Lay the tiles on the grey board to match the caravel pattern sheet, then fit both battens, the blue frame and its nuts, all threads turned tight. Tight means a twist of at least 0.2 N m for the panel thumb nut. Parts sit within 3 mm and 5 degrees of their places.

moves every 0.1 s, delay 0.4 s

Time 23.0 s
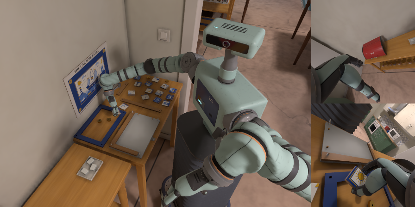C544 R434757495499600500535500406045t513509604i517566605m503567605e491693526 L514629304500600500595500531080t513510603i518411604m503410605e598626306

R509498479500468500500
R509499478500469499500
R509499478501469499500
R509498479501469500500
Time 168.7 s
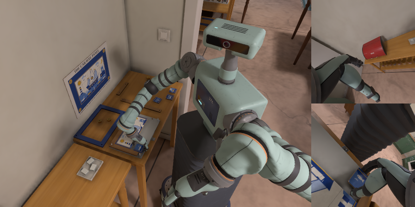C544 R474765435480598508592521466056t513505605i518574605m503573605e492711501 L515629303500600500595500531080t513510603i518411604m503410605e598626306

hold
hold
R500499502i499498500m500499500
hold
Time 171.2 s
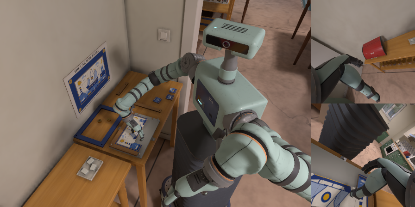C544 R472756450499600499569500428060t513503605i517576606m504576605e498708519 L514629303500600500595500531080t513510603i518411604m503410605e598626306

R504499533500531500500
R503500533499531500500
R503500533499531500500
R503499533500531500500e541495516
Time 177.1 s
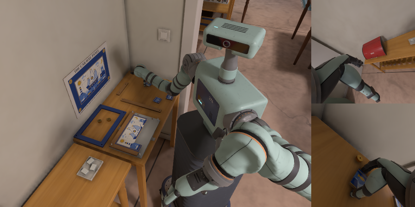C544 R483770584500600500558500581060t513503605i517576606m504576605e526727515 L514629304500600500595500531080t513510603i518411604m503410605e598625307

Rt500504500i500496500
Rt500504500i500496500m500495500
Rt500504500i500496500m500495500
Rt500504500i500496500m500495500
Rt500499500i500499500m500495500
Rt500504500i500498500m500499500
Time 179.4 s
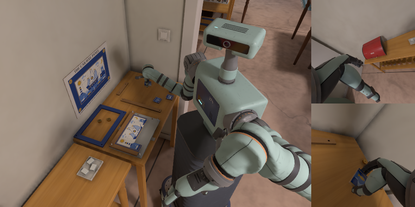C544 R483756565500600501492499600045t513511605i518568605m504568605e551732511 L514629303500600500595500531080t513510603i518411604m503410605e598625307

R500500471499469500500
R500500471499469500500
R500499471498468500500
R500499471498468500500
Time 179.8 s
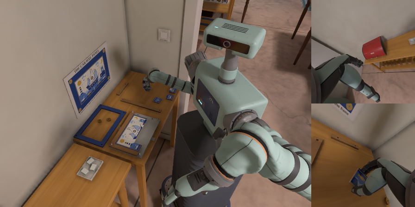C544 R483756553500600501453499588045t513511605i518568605m504568605e566728516 L515629303500600500595500531080t513510603i518411604m503410605e598625307

R500499471499468500500
R500500471499469500500
R499500471499469500500
R499499471499468500500
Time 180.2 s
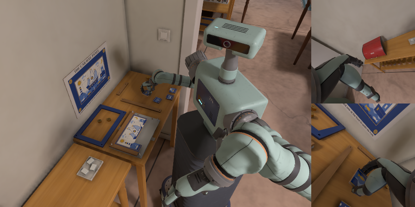C544 R482756538500600501414500551045t513511605i518568605m504568605e576720524 L515629303500600500595500531080t513510603i518411604m503410605e598625307

R499499471499468500500
R500499471499469500500
R500499471499469500500
R499499471499468500500
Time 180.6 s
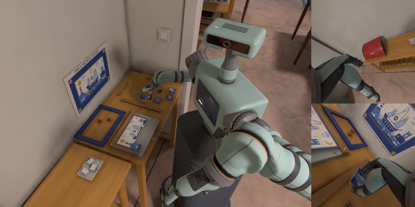C544 R482756525500600501400500506045t513511605i518568605m504568605e578712534 L515629304500600500595500531080t513510603i518411604m503410605e598625307

R499499471499468500500
R499499471499469500500e466487515
R499499471499469499500e464491511
R499499471499469499500e461494507
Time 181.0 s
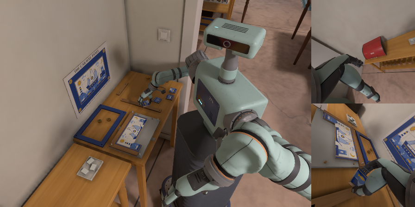C544 R482756512500600501408500460045t513511605i518568605m504568605e571703545 L515629304500600500595500531080t513510603i518411604m503410605e598625307

R499498471500468500500e460497503
R499498471500468500500e460501498
R499499471500469500500
R498499471499469500500
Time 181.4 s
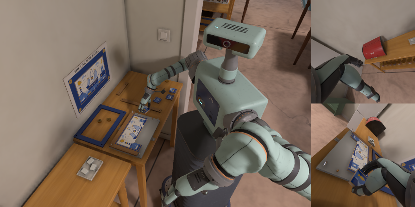C544 R482756499499600500437500422045t513511605i518568605m504568605e557697552 L515629304500600500595500531080t513510603i518411604m503410605e598625307

R499498471499469499500
R499498472500469499500
R499498471500468500500
R499498471500469500500e461512474
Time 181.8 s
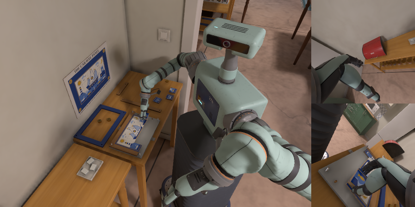C544 R481756485499600500480500402045t513511605i518568605m504568605e540698552 L514629304500600500595500531080t513510603i518411604m503410605e598625307

R499498471500469500500
R499498471500469500500
R500498471500469500500
R500499471500470500500
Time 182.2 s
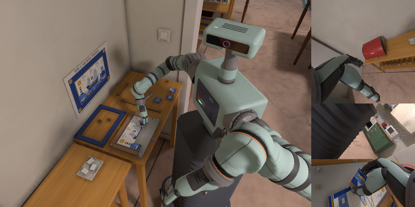C544 R481756472499600500528500404045t513511605i518568605m504568605e522701545 L514629304500600500595500531080t513510603i518411604m503410605e598625307

R500500471500470500500
R501500475500474500500
R501501483500482500500
R500503491500490501500
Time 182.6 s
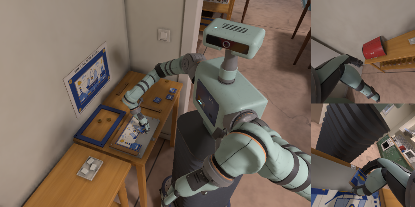C544 R480757459500600500569500428045t513511605i518568605m504568605e505705532 L514629303500600500595500531080t513510603i518411604m503410605e598625307

R500505497500496501500
R501505500500499500500
R501502501
hold
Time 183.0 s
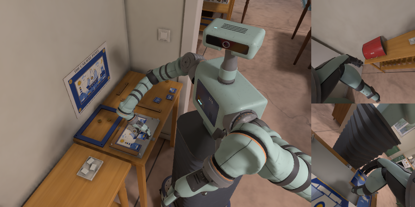C544 R480758448500600500591500459045t513511605i518568605m504568605e494706517 L514629303500600500595500531080t513510603i518411604m503410605e598626307

hold
R501505500500498500500
R501512500500497500500
R501513501500498501500
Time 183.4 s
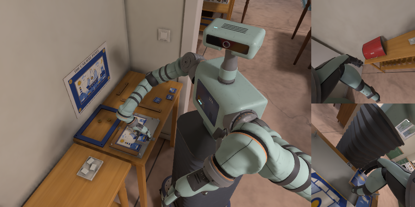C544 R480760447500600500593500463045t513511605i518568605m504568605e494707515 L514629303500600500595500531080t513510603i518411604m503410605e598626306

R501511501e506509495
R500508500
R500505500
R500502499t503521496i499486498m500491498
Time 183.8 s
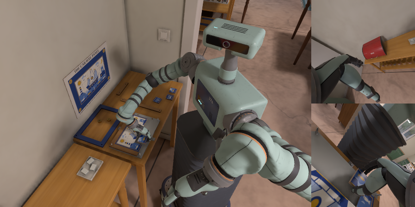C544 R480763447500600500594500465045t513511605i518568605m504568605e494708513 L514629303500600500595500531080t513510603i518411604m503410605e598626306

R500500498
R500499498
hold
hold
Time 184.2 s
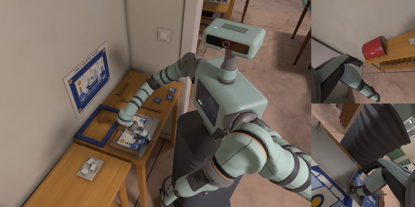C544 R480767447499600500594501465045t513511605i518568605m504568605e496711512 L514629303500600500595500531080t513510603i518411604m503410605e598626307

R500499501t499521496
Rt499516498i500489499m500494499
Rt500505500i500496500m500498500
Rt501500500i500501500m500501500
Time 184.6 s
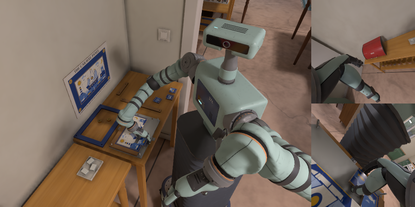C544 R480767446500600500594501465044t515511605i517568605m504568605e495711511 L514629303500600500595500531080t513510603i518411604m503410605e598625307

Rt501499500
Rt500499500i500502500m500502500
Rt500498500i500503500m500503500
Rt500497500i500505500m500505500
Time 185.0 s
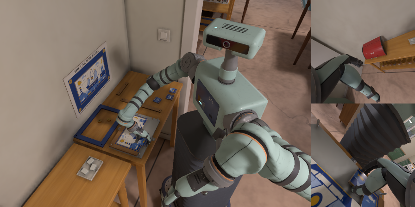C544 R480767446499600500594501465046t514509605i517568605m504568605e495711511 L514629303500600500595500531080t513510603i518411604m503410605e598625307

Rt500497500m500505500
Ri500502500m500504500
R502497501502500505500i500499500m500502500
R503495501504500511500t499500500i500499500m500499500
R502494501505500513500t498500500
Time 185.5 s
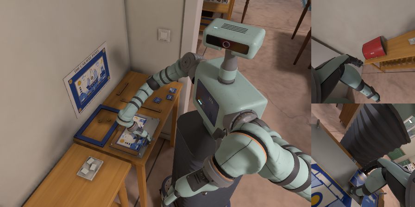C544 R480767446499600500594501465052t515507605i517572605m504571605e495711511 L514629303500600500595500531080t513510603i518411604m503410605e598626307

R500495501504500512500
R494496503503500507500
R489498505
R488499505
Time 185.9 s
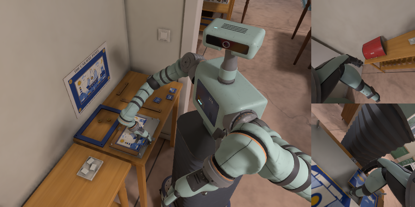C544 R480766446494600502594507465057t515505605i517573605m504575605e496710512 L514629303500600500595500531080t513510603i518411604m503410605e598626307

R490499504
R495499503
hold
hold
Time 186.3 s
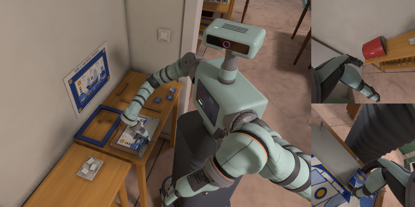C544 R478765447480598508592521466056t513505605i517573605m504573605e495709513 L515629303500600500595500531080t513510603i518411604m503410605e598625307

Ri501498500
R500499501t500498499i501500500m500501500
R502499500i501501500
R504497500499500499500t500498500
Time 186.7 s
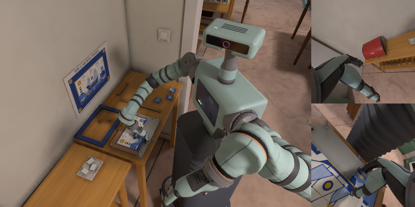C544 R474765448480598508592521466057t513505605i517575605m504574605e494709513 L514629303500600500595500531080t513510603i518411604m503410605e598626307

R503490501497500494500i500501500
R501482502496500489500
R500481505496500489500
R502485511496500491500
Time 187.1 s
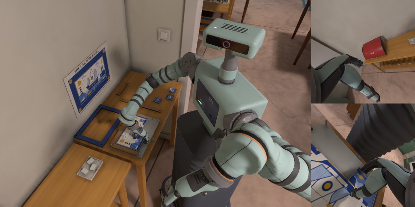C544 R475765448481598508592521466059t513503604i518575605m504575605e494709513 L514629303500600500595500531080t513510603i518411604m503410605e598625307

R507489526497501493500
R512493542498502496500
R515497553499503498500e526490543
R517499558500503499500e531488544
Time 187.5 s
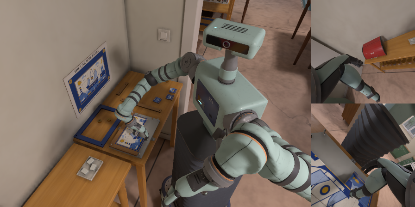C544 R476759449494600502594506465060t513503605i518576605m504575605e492705514 L514629303500600500595500531080t513510603i518411604m503410605e598626307

R518500558500503499500
R517500557501503499500
R516500557501502500500
R517499558500502500500
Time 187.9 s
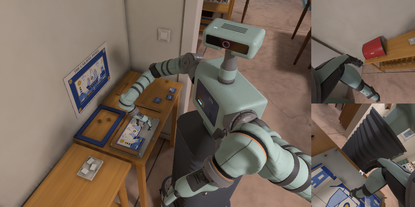C544 R480756464499600500593501463060t513503605i518576605m504575605e499701529 L514629303500600500595500531080t513510603i518411604m503410605e598626306

R517499557500503500500
R517499557501503500500e531475522
R517499557501503499500
R517499557501503499500
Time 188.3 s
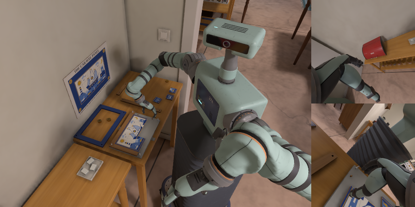C544 R489757493499600499591500458060t513503605i518576605m504575605e514692546 L514629303500600500595500531080t513510603i518411604m503410605e598625307

R517501557501502500500
R516502553501502500500
R512503538
R506505521501501500500
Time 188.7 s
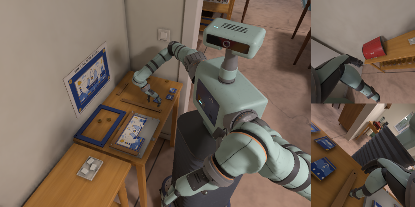C544 R496756518500600499589500454060t513503605i518576605m504575605e528680557 L514629304500600500595500531080t513510603i518411604m503410605e598625307

R503509509
R501510503
R500506500
R500501499
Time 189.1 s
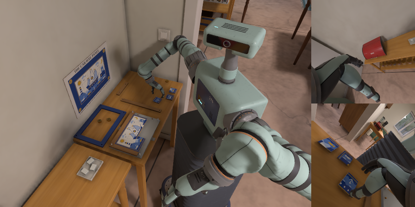C544 R502758537499600499587500452060t513503605i518576605m504575605e536672560 L515629304500600500595500531080t513510603i518411604m503410605e598625307

hold
hold
hold
hold
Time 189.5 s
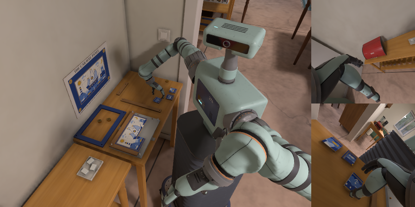C544 R502762539500600500587500451060t513503605i518576605m504575605e537675560 L514629304500600500595500531080t513510603i518411604m503410605e598625307

R500505499
R500512498
R500514499500500499500
R500513500
R500510500
